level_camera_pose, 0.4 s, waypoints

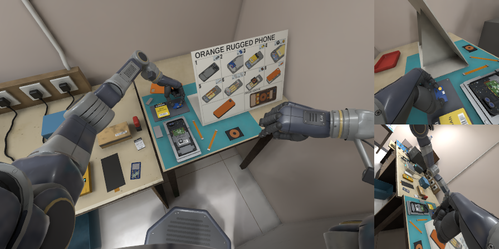R 204 382 225, -37 89 27, -88 -43 20, 0, tips 21 44 80, 17 48 124, 6 43 74, -10 40 66, -22 39 60. L -47 579 509, 17 91 -39, -93 1 -38, 16, tips 16 -25 124, 15 -68 126, 7 -44 71, -10 -40 62, -21 -39 57. Base. Head 6 56. Camera 604, 0 83 56, 100 0 0
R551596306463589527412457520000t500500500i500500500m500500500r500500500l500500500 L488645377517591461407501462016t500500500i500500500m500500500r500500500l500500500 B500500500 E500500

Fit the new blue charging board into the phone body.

Rm500499500 L488640376517591461407501462001t499495499i500505499m500500497r500499498l500500498 E499500
